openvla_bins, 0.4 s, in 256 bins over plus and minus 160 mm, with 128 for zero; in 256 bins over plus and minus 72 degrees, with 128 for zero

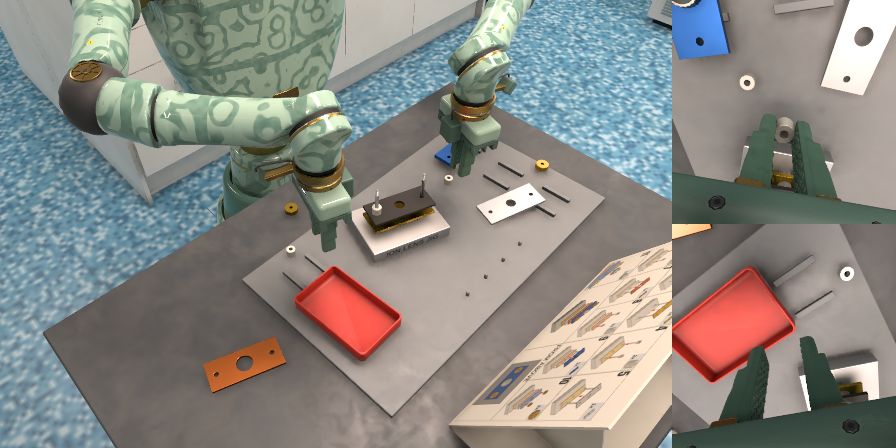R -19 17 871, 3 67 74, -40 -67 62, 28. L 221 -104 1020, 3 66 75, 41 68 -62, 15. Base. Camera 1668, -2 -67 -74

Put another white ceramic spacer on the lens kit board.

174 76 150 128 128 128 64 136 146 155 128 128 128 26 128 128 128
